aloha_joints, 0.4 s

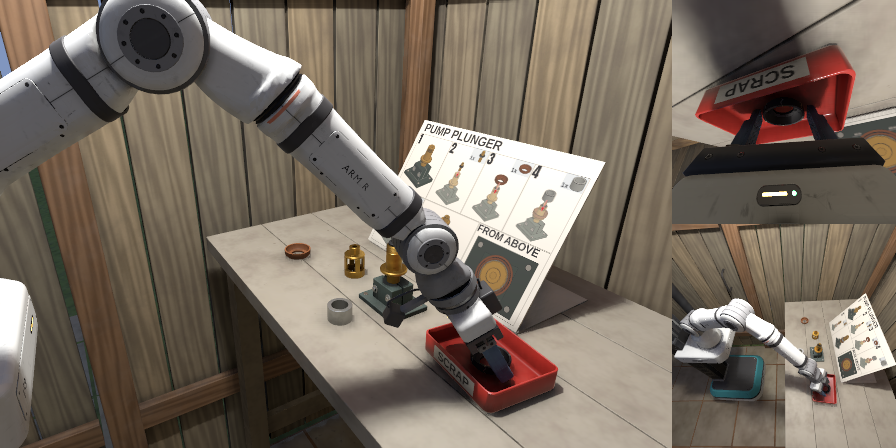R joints 20 54 82 -1 13 1, 758 -259 20, 48 -18 -86, 35 94 0, 64. Torso joints 501. Camera 304 -634 463, 43 81 -39, 88 -47 -1
[0.354, 0.948, 1.432, -0.012, 0.222, 0.016, 0.58, 0.501]

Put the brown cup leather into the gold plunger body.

[0.355, 0.920, 1.447, -0.010, 0.234, 0.014, 0.70, 0.502]
